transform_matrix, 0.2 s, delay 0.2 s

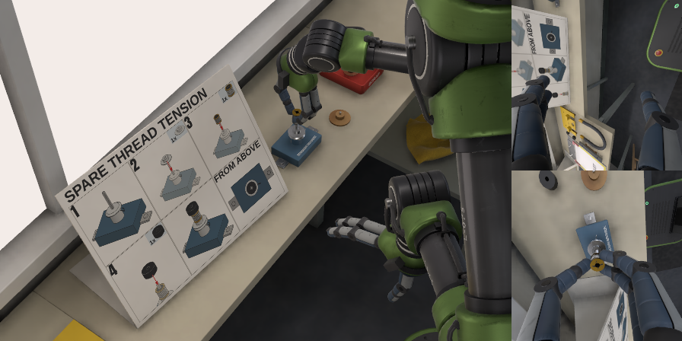R 552 -66 108, 0 0 -100, -100 10 0, 9, tips 0 -15 145, 12 12 146, -12 10 146. L 200 184 188, 57 0 -82, -82 0 -57, 126, tips 0 75 145, 12 -74 147, -12 -74 147. Base. Camera -194 878 1349, 44 -48 -76, -76 -65 -2
right matrix: -0.100 -0.995 0.000 0.552 -0.995 0.100 0.000 -0.066 0.000 0.000 -1.000 0.108; gripper: 0.009; thumb: 0.000 -0.015 0.145; index: 0.012 0.012 0.146; middle: -0.012 0.010 0.146
left matrix: 0.000 -0.820 0.572 0.200 -1.000 -0.001 -0.002 0.184 0.002 -0.572 -0.820 0.188; gripper: 0.126; thumb: 0.000 0.075 0.145; index: 0.012 -0.074 0.147; middle: -0.012 -0.074 0.147
base: 0.000 0.000 0.000

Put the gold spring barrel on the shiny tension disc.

right matrix: -0.099 -0.995 0.000 0.552 -0.995 0.099 0.000 -0.067 0.000 0.000 -1.000 0.096; gripper: 0.000; thumb: 0.000 -0.010 0.143; index: 0.012 0.008 0.145; middle: -0.012 0.005 0.145
left matrix: 0.000 -0.820 0.573 0.200 -1.000 -0.001 -0.002 0.184 0.002 -0.573 -0.820 0.188
